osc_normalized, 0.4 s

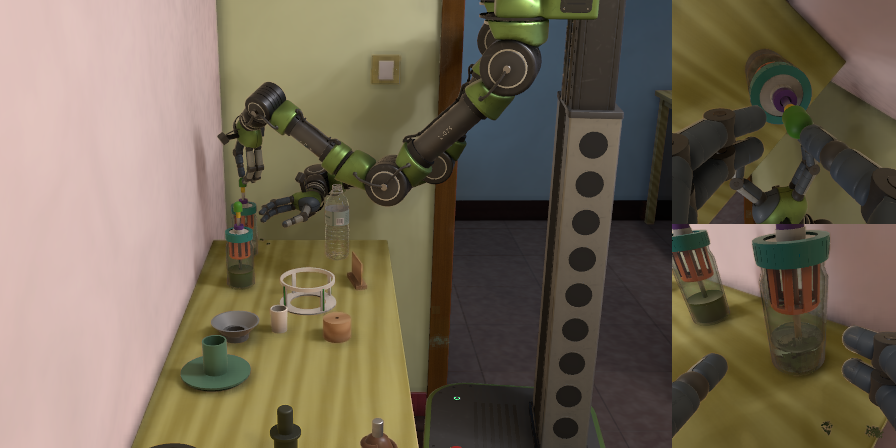R 655 -46 80, 60 77 -21, 79 -62 0, 75, tips 0 -46 145, 12 45 147, -12 46 146. L 713 35 225, 14 -17 -98, 65 -73 22, 22, tips 0 19 147, 12 -20 146, -12 -20 147. Camera 205 2053 823, 13 -93 -33, -99 -14 0

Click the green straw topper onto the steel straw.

[-0.092, -0.034, 0.012, 0.000, 0.000, 0.000, -0.19, 0.000, 0.000, 0.000, 0.000, 0.000, 0.000, 0.000, 0.000, 0.000, -0.212, 0.020, 0.209, 0.000, 0.000, 0.000, 0.17, 0.000, 0.096, -0.009, 0.000, -0.088, -0.003, 0.000, -0.082, 0.000]
